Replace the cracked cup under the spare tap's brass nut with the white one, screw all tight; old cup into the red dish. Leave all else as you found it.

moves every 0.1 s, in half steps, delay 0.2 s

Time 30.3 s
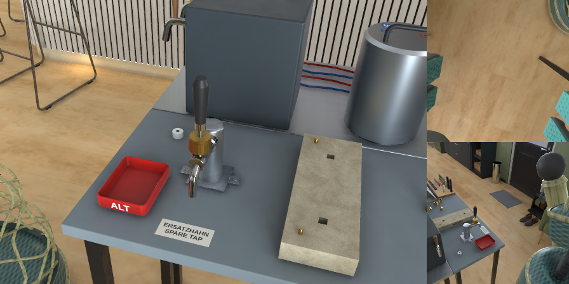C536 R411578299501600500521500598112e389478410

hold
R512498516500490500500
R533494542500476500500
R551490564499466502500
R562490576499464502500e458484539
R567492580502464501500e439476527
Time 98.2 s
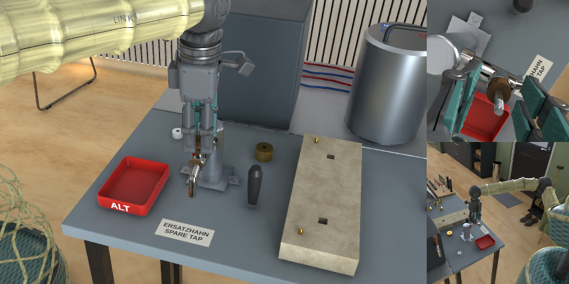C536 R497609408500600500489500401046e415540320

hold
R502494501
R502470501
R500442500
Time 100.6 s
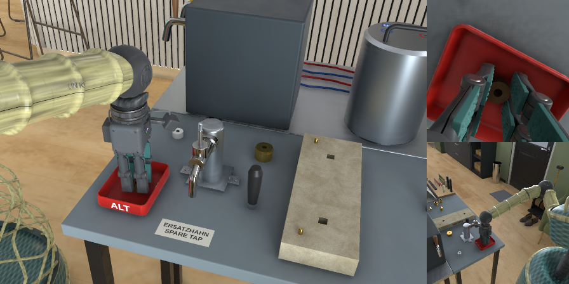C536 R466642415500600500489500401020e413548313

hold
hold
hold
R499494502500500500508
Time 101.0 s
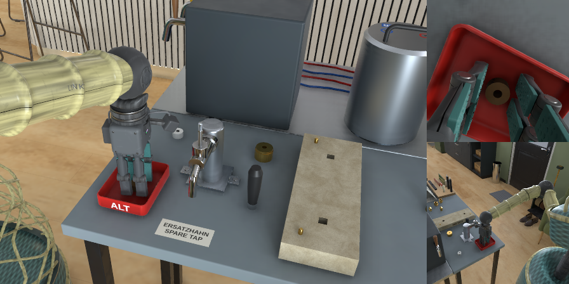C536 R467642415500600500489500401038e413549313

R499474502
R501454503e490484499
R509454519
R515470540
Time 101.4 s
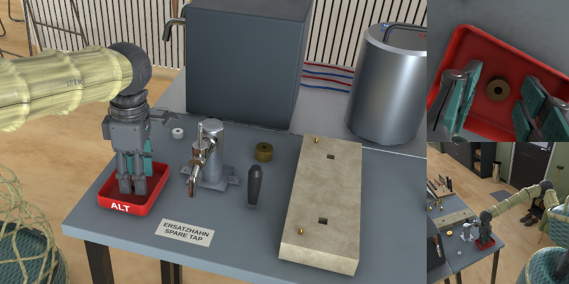C536 R467639415500600500489500401046e412547313

R526484565
R530492583e559492567
R534498591e563498572
R534504591e560500576
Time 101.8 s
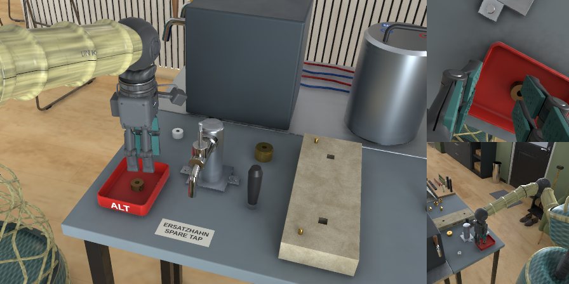C536 R471633426500600500489500401046e417543320

R534504591e557500579
R532506590e553502578
R533510588e551504579
R532512584e545510575
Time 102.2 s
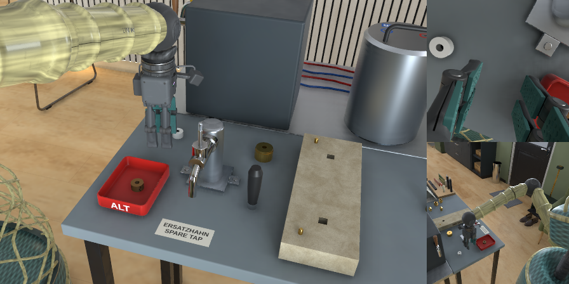C536 R478633445500600499489499401046e430543337

R524514564
R515516540
R507510517
hold
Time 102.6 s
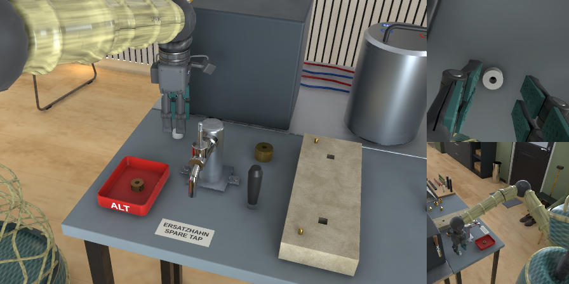C536 R484637462500600499489499401046e440545355

hold
hold
R499516497
R497530497
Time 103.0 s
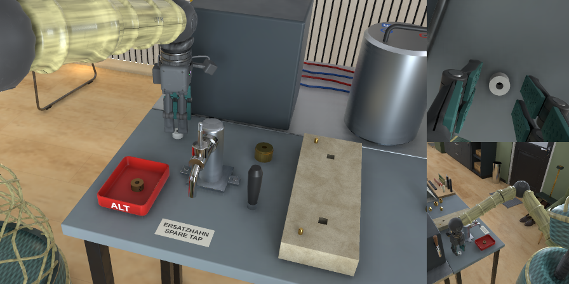C536 R484637463500600500489500401046e441545355

R497530497
R498520499
R500510500
R500504500
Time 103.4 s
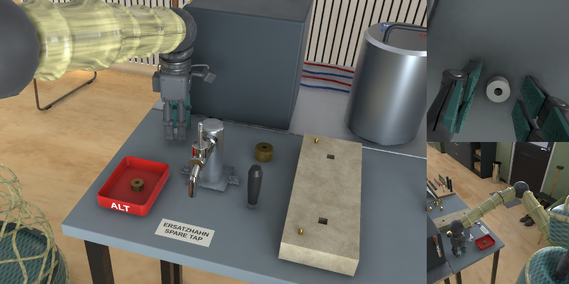C536 R484642462500600500489500401046e441547355

hold
R500500500500500500473
hold
hold
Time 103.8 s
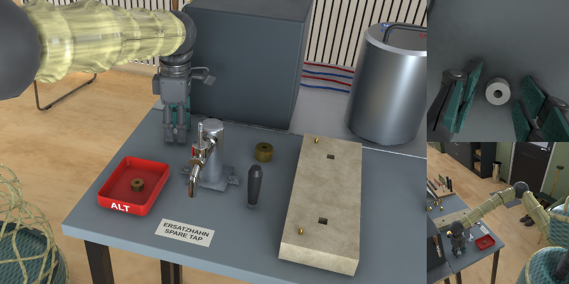C536 R484643462500600500489500401046e442547355

hold
hold
hold
R500470494502500501497e492494487
R504440482e481480475
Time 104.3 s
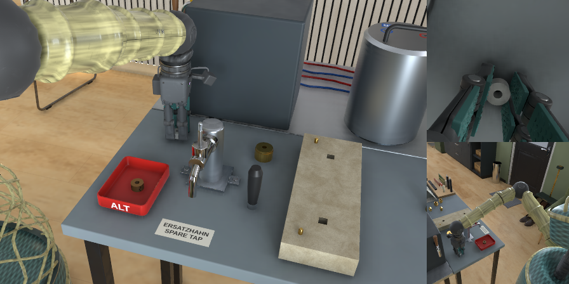C536 R484643462500600500489500401021e442547355

R508422463e470470463
R512420447e464470455
R517420434e459472449
R519422428e457476449
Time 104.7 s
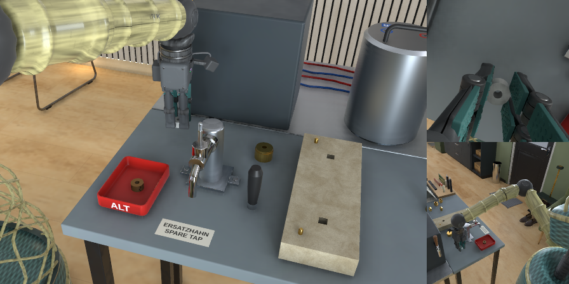C536 R485631456500600501489501401021e438543351

R517426428e459480451
R519430426498500499500e460482454
R520432424e461484456
R518434422e459486456
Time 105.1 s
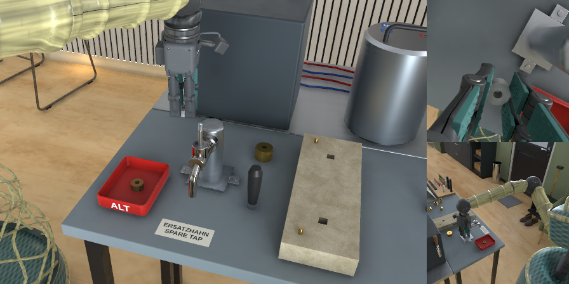C536 R489614441500600501489501401021e429538339

R520436418e461488458
R520440416e462490461
R522448417e465494464
R521462421e469500467
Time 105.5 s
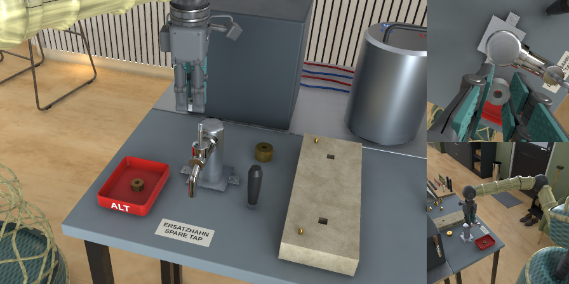C536 R493600423500600501489501401021e420535329

R514490442e481508475
R508512467
R504514487
R501506498
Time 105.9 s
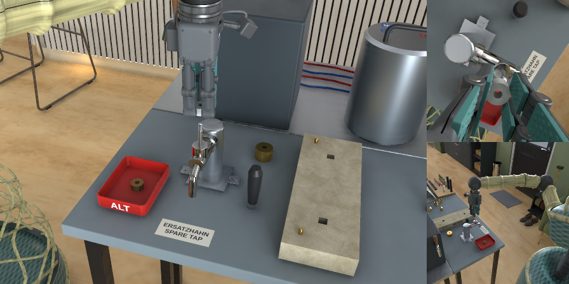C536 R497594409500600501489501401021e414536322

hold
hold
R499506502
R497512503
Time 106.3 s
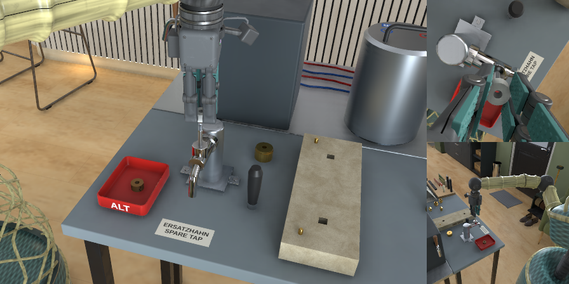C536 R497596408500600500489501401021e413536321

R497512501
R500510500
R500508500
R499508502
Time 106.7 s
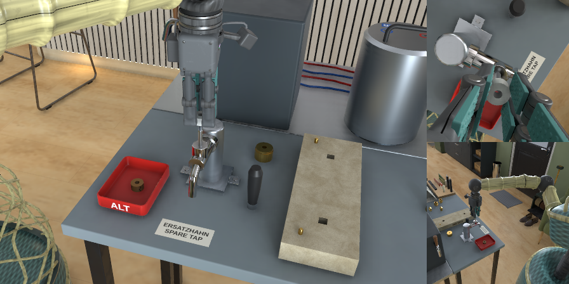C536 R497598408500600500489500401021e413537320

hold
hold
hold
R500520500
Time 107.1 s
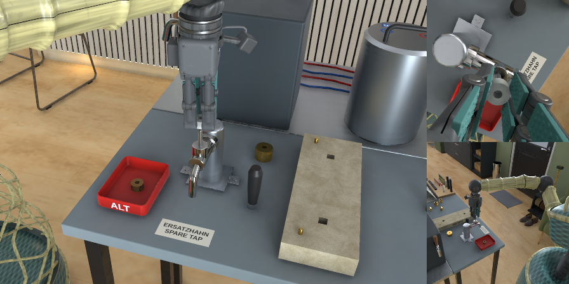C536 R497599408500600500489500401021e414537320

R500540500
R502546501e510524495
R501536503
R499524502
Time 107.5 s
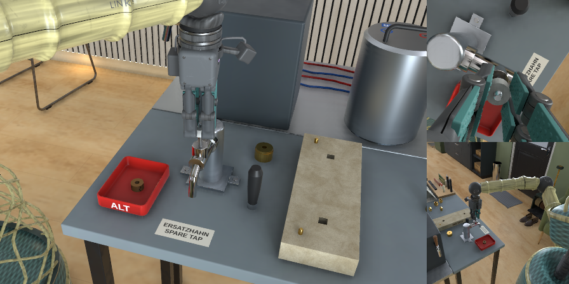C536 R497605408500600500489500401021e414539320

R499516502
hold
R500502500
hold
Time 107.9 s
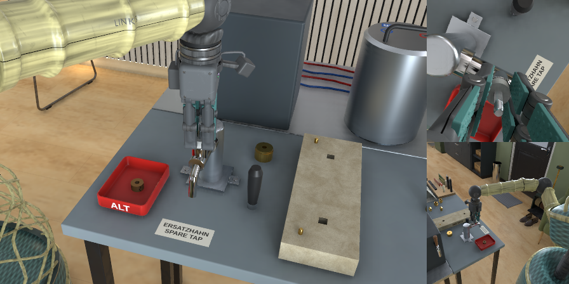C536 R497610408500600500489500401021e415542319

hold
R500500500500500500517
hold
hold
hold
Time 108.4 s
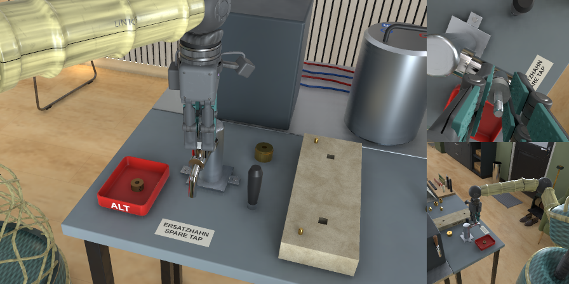C536 R497610408500600500489500401024e415542319

R499484502500500500522
R499454502
R501426503e493472510
R504412508e495470515
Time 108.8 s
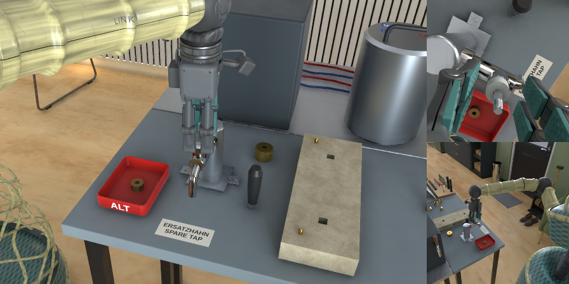C536 R497608408500600500489500401059e415541319

R517426518e508472528
R533460536e528482543
R548500549e544498552
R557534558e555512557
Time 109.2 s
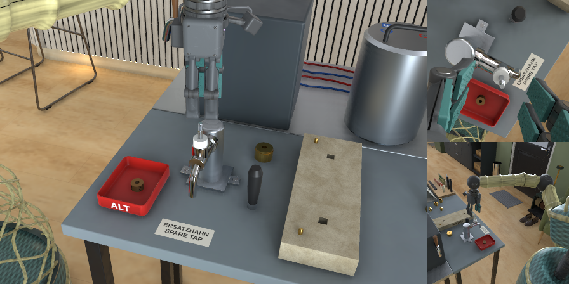C536 R500591410500600501489501401060e414535323

R557556558e557522558
R554564555e556528555
R550570554e553534552
R549574551e551536552
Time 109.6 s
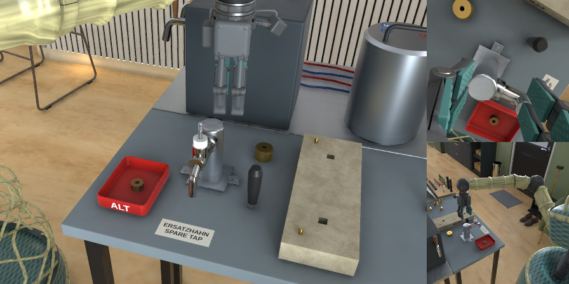C536 R511599422499600500489500401060e425537335

R548576549e548540549
R546576548e547542551
R544578546e544542552
R544580546e541544551
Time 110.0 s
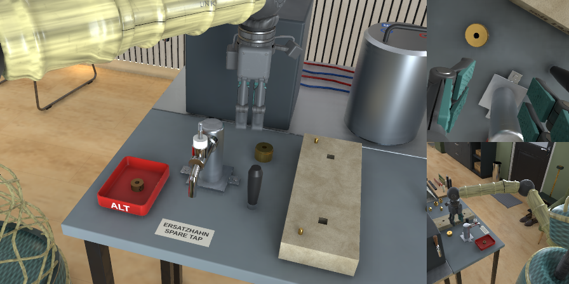C536 R522615433499600500489500401060e436544346

R539572537e534540544
R527560527e526536531
R514538515
R505516506
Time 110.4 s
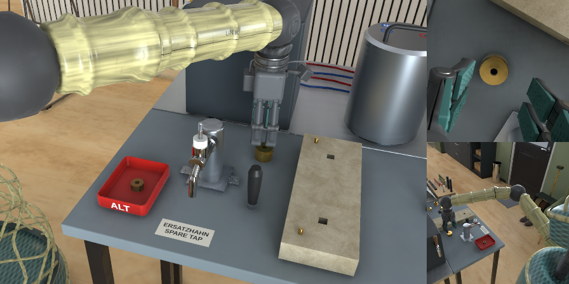C536 R530631442499600500489500401060e445553357

hold
hold
R500500500
R500512500
